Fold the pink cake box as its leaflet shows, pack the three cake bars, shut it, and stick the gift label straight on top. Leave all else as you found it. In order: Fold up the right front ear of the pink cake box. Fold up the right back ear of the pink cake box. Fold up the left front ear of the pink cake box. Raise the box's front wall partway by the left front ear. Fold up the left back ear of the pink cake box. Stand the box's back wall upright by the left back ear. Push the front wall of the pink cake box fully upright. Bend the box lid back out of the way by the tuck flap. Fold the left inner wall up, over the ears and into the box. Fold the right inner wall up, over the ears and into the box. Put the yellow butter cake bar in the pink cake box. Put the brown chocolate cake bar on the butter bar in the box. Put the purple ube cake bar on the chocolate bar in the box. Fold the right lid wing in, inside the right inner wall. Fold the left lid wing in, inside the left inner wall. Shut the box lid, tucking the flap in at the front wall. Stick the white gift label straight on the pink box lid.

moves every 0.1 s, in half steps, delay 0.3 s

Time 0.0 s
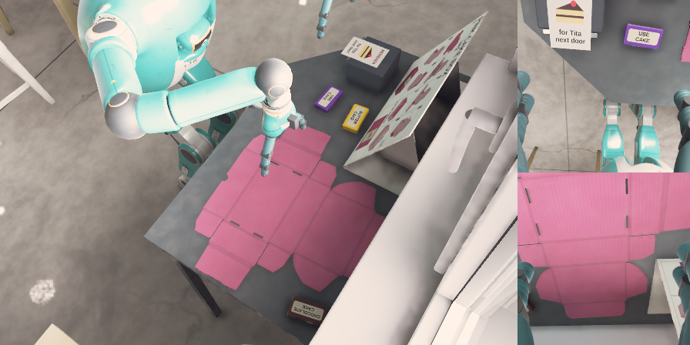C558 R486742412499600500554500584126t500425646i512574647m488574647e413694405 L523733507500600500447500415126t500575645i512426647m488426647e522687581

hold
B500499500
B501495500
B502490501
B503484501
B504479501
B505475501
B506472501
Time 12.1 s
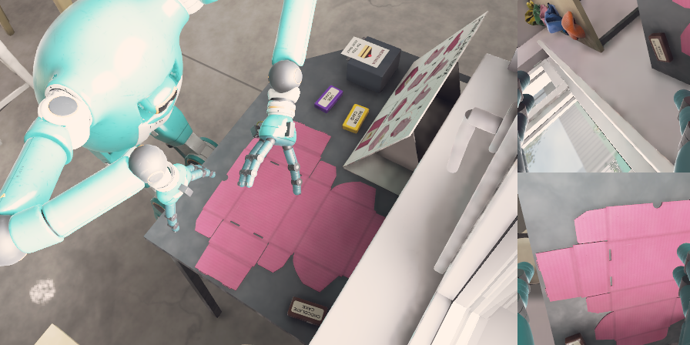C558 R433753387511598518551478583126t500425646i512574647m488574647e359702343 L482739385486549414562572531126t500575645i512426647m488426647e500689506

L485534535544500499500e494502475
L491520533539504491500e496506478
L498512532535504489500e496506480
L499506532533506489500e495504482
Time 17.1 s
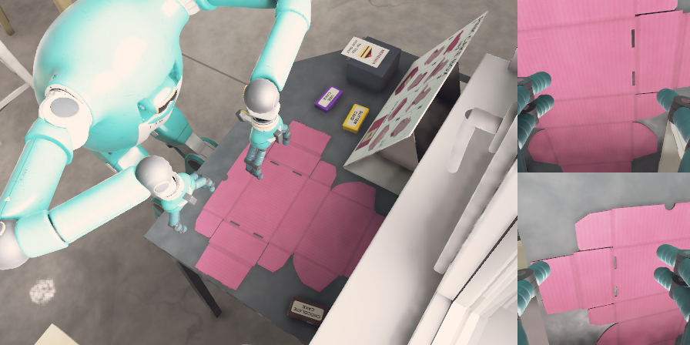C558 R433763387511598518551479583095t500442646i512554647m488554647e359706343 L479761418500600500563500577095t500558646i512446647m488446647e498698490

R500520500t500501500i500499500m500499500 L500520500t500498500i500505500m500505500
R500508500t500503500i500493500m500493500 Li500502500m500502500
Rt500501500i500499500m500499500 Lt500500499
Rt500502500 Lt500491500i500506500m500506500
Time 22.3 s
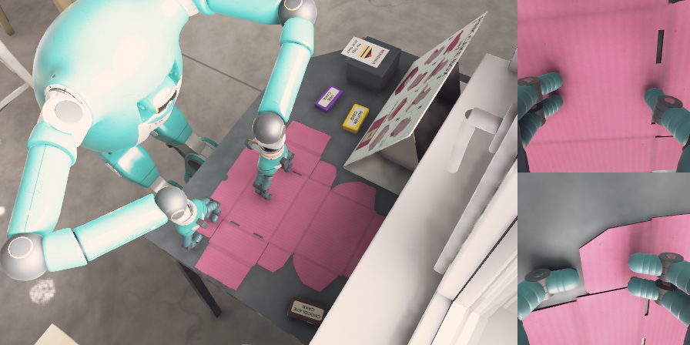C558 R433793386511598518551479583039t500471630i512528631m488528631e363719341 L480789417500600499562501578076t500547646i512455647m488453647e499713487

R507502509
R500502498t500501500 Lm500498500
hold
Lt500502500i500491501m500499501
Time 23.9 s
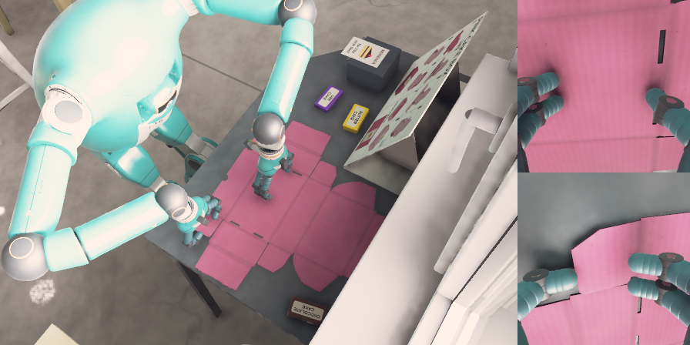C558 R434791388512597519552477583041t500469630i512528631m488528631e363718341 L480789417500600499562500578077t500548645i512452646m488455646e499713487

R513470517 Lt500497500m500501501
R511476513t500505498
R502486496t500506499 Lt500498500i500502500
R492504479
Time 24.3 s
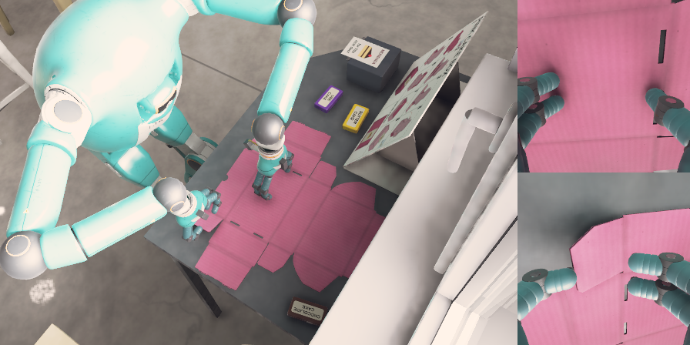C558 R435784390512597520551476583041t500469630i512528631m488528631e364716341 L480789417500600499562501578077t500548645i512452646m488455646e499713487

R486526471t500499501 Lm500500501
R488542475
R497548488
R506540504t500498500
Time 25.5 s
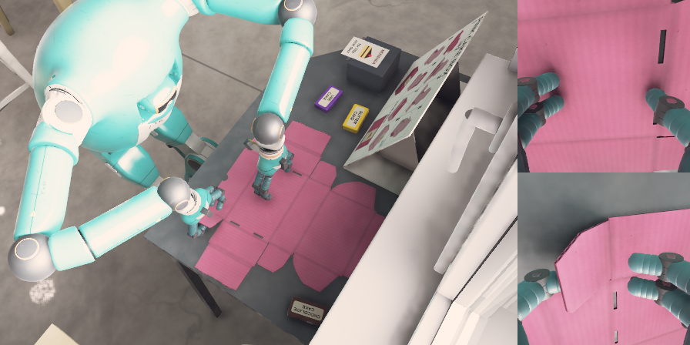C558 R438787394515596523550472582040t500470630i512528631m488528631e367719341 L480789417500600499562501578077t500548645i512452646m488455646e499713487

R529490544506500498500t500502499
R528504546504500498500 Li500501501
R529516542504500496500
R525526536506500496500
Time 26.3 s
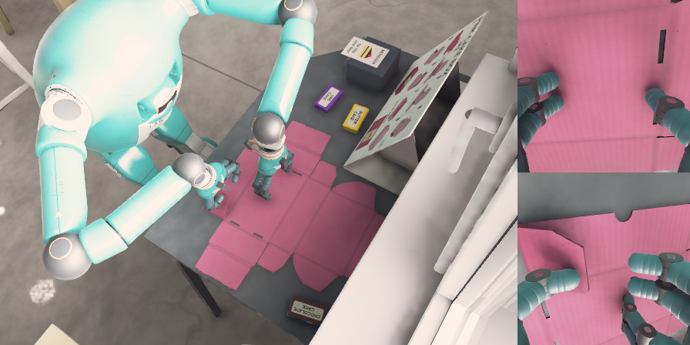C558 R448786411518594530549465580039t500472629i512528631m488528631e382726344 L480789417500600499562501578077t500548645i512452646m488455646e499713487

R502510500t500500501 Lm500501500
R502504500
hold
L504522504
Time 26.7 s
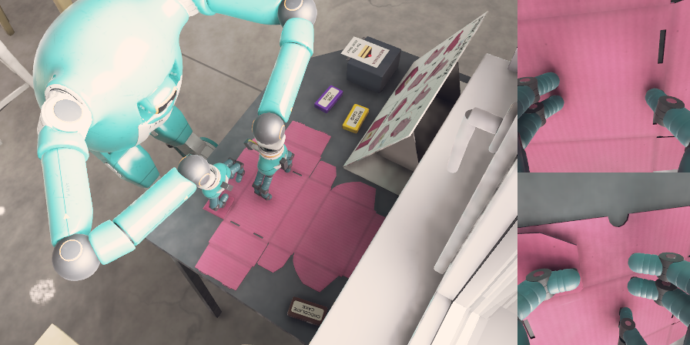C558 R449789413520593532548463579039t500472629i512528631m488528631e383728344 L480789417500600499562501578077t500548645i512452646m488455646e499713487

R498496496498500502500 Li500502501m500500501
R487480485488502503500
R480468472475502506500t500499500
R479472462467502507500
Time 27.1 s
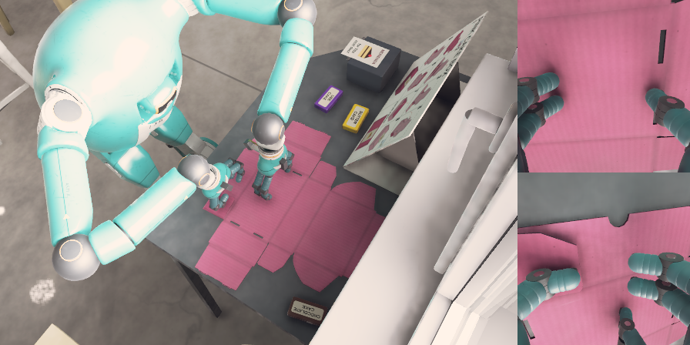C558 R449789412519593531549464580039t500472630i512528631m488528631e383728344 L480789417500600499562501578077t500548645i512452646m488455646e499713487

R488476449471502508500
R507474430487500509500
R527474416501500510500
R543478409508500507500
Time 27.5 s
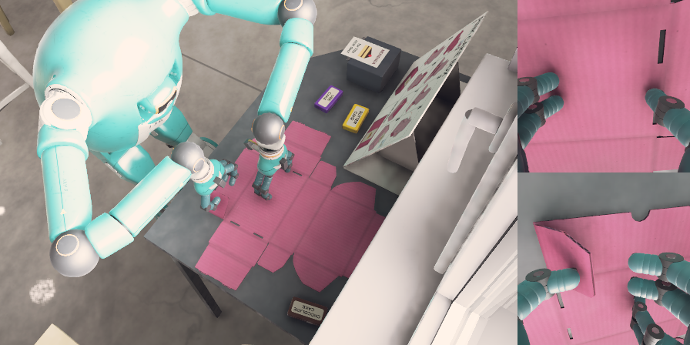C558 R445784406515598513551481584039t500471630i512528631m488528631e385723344 L480789417500600499562501578077t500547645i512452646m488454646e499713487

R553490410508500505500e496490500
R563504413506500500500
R569512415504498498500
R571516417504500498500 Lt500499501
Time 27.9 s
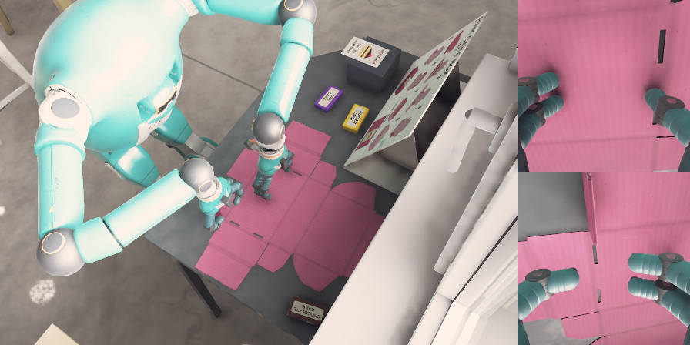C558 R452778386510598514552483584039t500471630i512528631m488528631e381718343 L480789417500600499562501578077t500547645i512452646m488454646e499713487

R568520421502500498500
R560530428502500498500
R546542445
R526554470 Lt500499500
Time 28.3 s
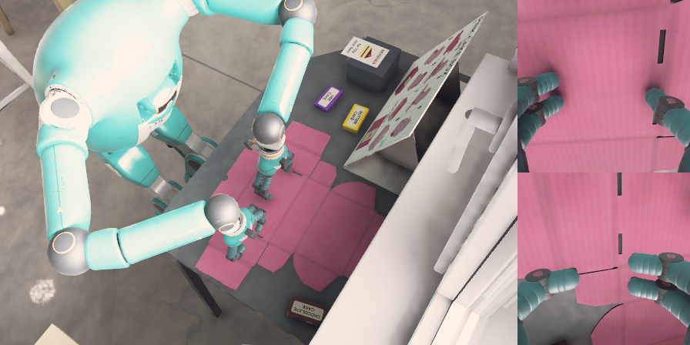C558 R466781368510598518551479583039t500471630i512528631m488528631e387721345 L480789417500600499562501578077t500547645i512452646m488454646e499713487

R511550489e506516504
R502530496
hold
hold
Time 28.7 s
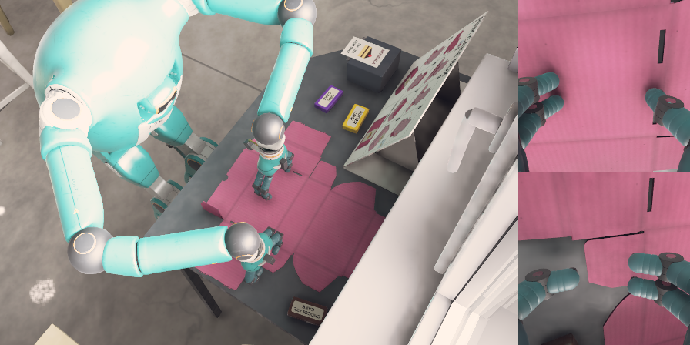C558 R472791361511598519551478583039t500471630i512528631m488528631e392727347 L480789417500600499562501578077t500547645i512452646m488454646e499713487

hold
R502502500
R504502504
R504506506
R504508504
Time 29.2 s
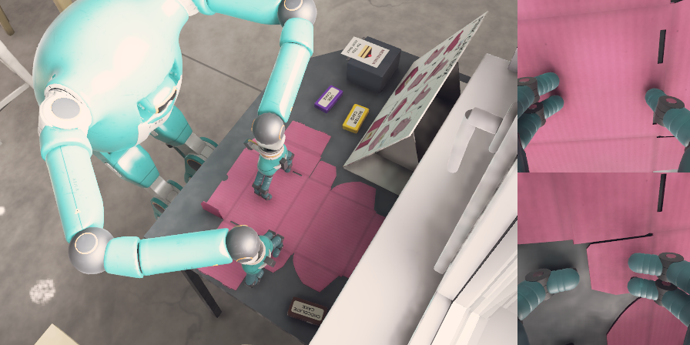C558 R472792361511598518551479583039t500471630i512528631m488528631e392727347 L480789417500600499562501578077t500547645i512452646m488454646e499713487

R502512500
R502512498
R502512498
R502502498
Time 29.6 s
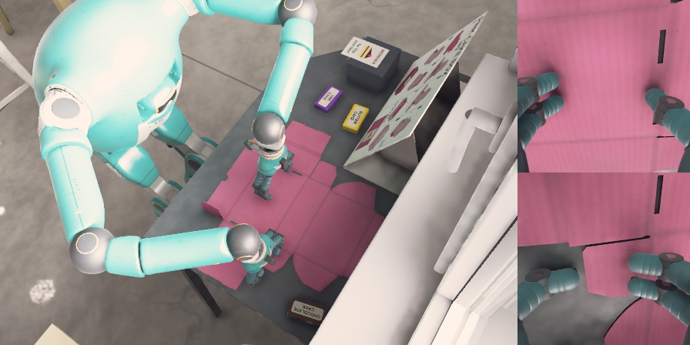C558 R472793362511598518551479583039t500471630i512528631m488528631e392727347 L480789417500600499562501578077t500547645i512452646m488454646e499713487

hold
hold
hold
hold
hold
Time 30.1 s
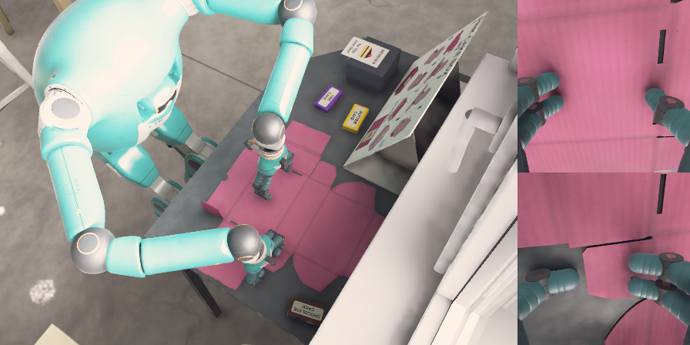C558 R473793362511598518551479583039t500471629i512528631m488528631e392728347 L480789417500600499562501578077t500547645i512452646m488454646e499713487

R502502500
R504502502
R506502506
R506502506
R506502506
R506502506
R508502507
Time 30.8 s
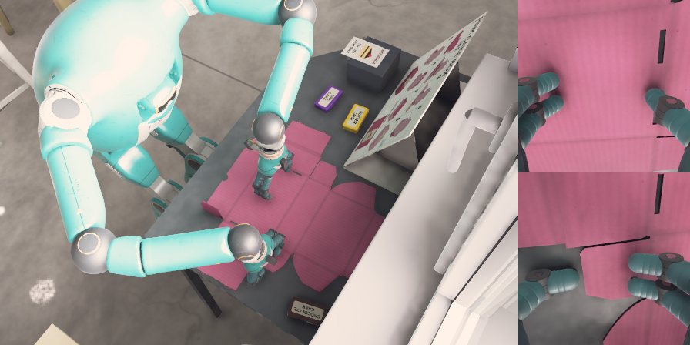C558 R473793363511598518551479583039t500471629i512528631m488528631e393728347 L480789417500600499562501578077t500547645i512452646m488454646e499713487

R507504509
R500502498
Rt500503500
Rt500503500
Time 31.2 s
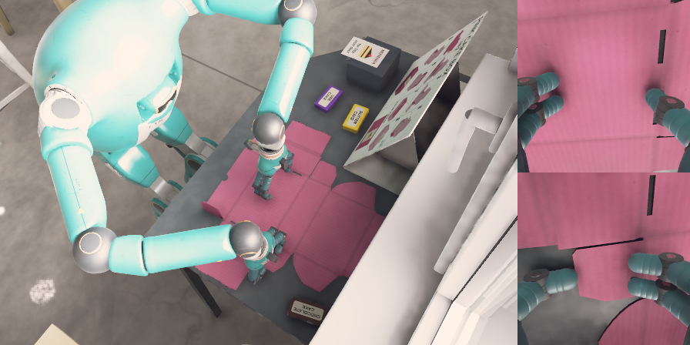C558 R474793364511598518551479583042t500469630i512528631m488528631e394728347 L480789417500600499562501578077t500548645i512452646m488455646e499713487

hold
hold
hold
R506504500
R506504502t500503499
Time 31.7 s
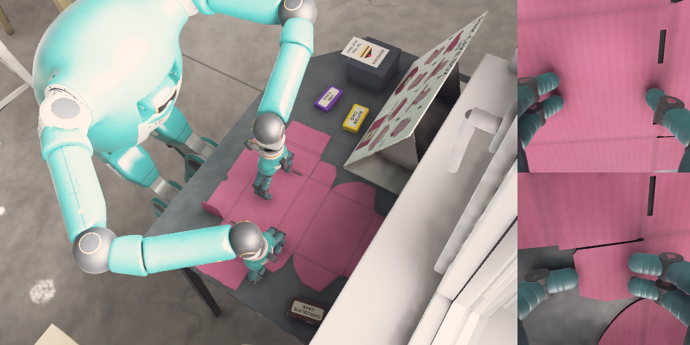C558 R473793363511598518551479583040t500470630i512528631m488528631e393728347 L480789417500600499562501578077t500548645i512452646m488455646e499713487

R506498502502500498500
R506490504
R506482504504500498500
R508476507504500498500
R509472511t500504499
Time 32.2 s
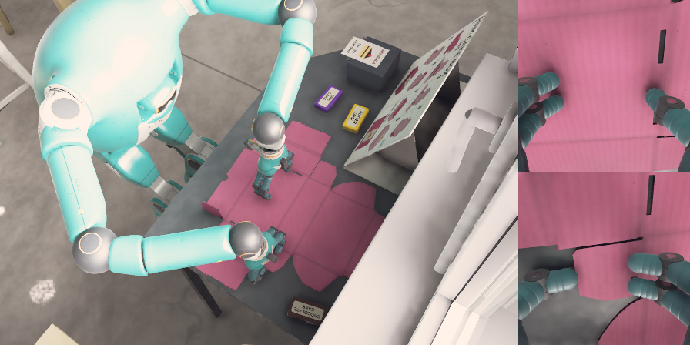C558 R474792364511598519551478583041t500470630i512528631m488528631e393728347 L480789417500600499562501578077t500548645i512452646m488455646e499713487

R511470515t500505499
R513470519t500505498
R513474519t500506498
R504484504
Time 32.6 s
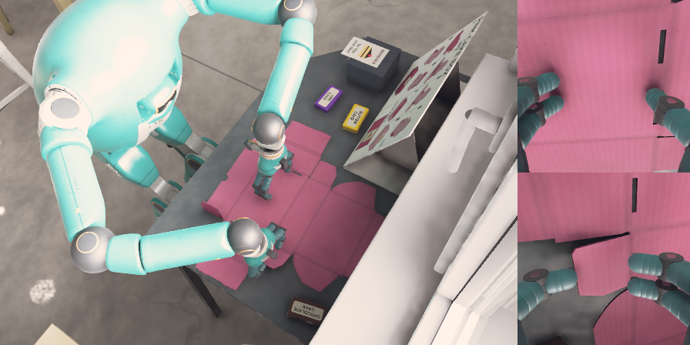C558 R474786365512597520551477583041t500469630i512528631m488528631e393725347 L480789417500600499562501578077t500548645i512452646m488455646e499713487

R493500485
R486522473t500500501
R488540473t500497501
R495548484
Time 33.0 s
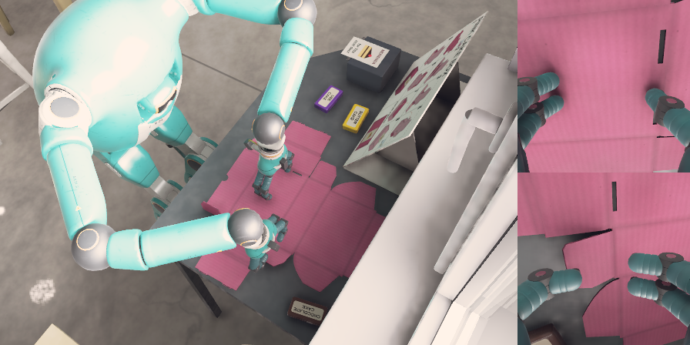C558 R475783366512597520551476583036t500475628i512528631m488528631e394724347 L480789417500600499562501578077t500548645i512452646m488454646e499713487

R502546498
R513528519
R522508532500500498500t500499500e519500508
R522486532502500496500
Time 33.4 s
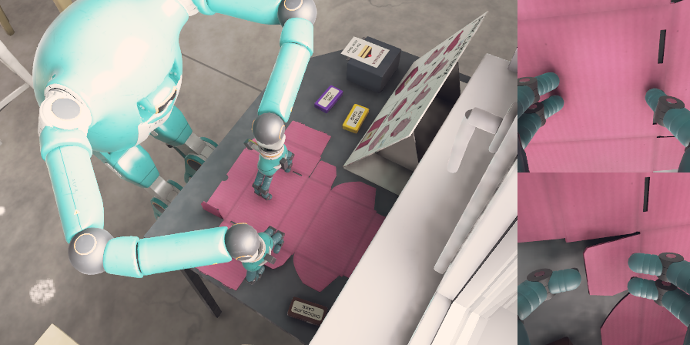C558 R473791362512597520551476583038t500472629i512528631m488528631e392728347 L480789417500600499562501578077t500548645i512452646m488455646e499713487

R518472525506500496500
R516464523506500496500
R518462527506500498500
R521466534504500498500t500501500
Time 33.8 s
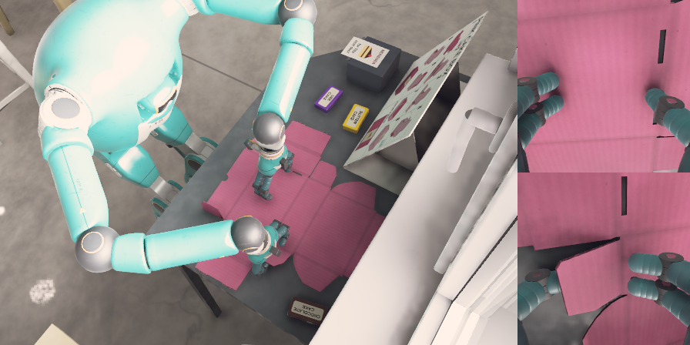C558 R477790369514596522551474582040t500471629i512528631m488528631e395728348 L480789417500600499562501578077t500548645i512452646m488455646e499713487

R527474540504500498500
R529488544506500496500
R530500547506500496500
R529514544506500496500t500502500
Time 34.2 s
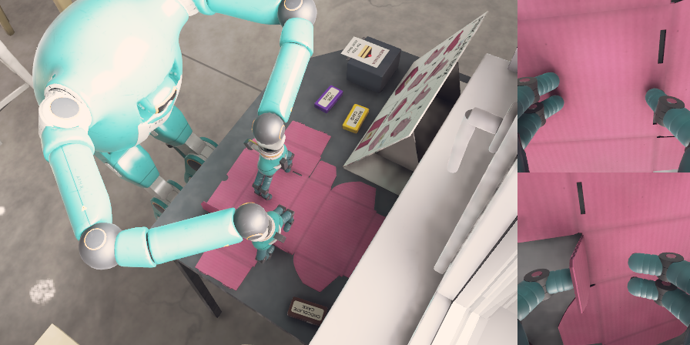C558 R481782376516595525550470581040t500470630i512528631m488528631e398726349 L480789417500600499562501578077t500548645i512452646m488455646e499713487

R527524540 L502520504
R520530530504500498500e517512511 L502514504
R514532521504500498500 L502504504
R509528511 L502494502
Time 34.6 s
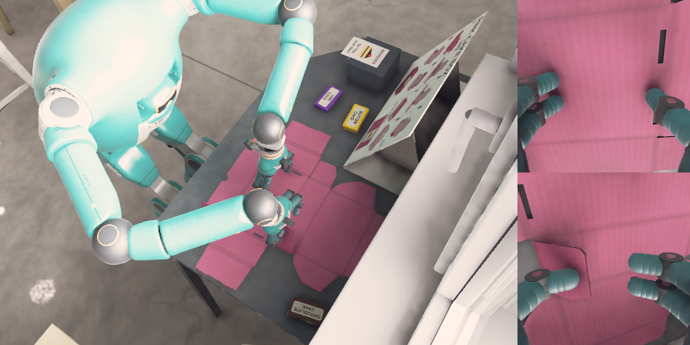C558 R487784385518594529549466580039t500471630i512528631m488528631e404729352 L480789417500600499562501578077t500548645i512452646m488455646e499713487

R506522506502500498500 L502486502t500498500i500503500m500502500
R502512504 L500486500t500501500i500501500m500501500
R500504502 Lt500501500m500499500
Lt500501500m500499500
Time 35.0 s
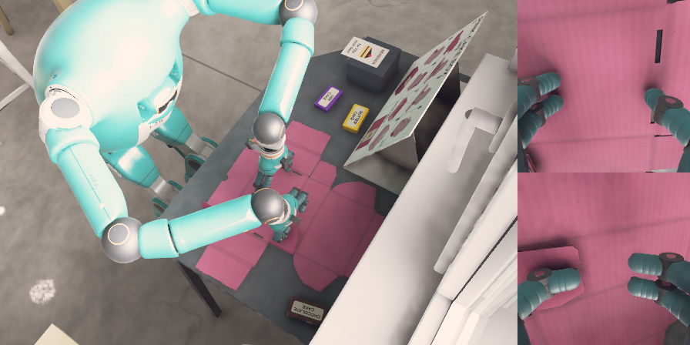C558 R490790389519593531549463579038t500472630i512528631m488528631e406731354 L480788417500600500562500578075t500546645i512454647m488454647e499712487

Rt500499500
R500502500500500500500t500495500i500504500m500504500 L500496500t500497498i500504496m500504496
R495486488492500501500t500490507i500513511m500513511 L500474502t500491492i500512486m500512486
R488472473480500504500t500480515i500513515m500513515 L499454508498498502500t500488487i500513485m500513485
R483468465471502506500t500480515 L493458538494496504500t500487487i500511489m500511489
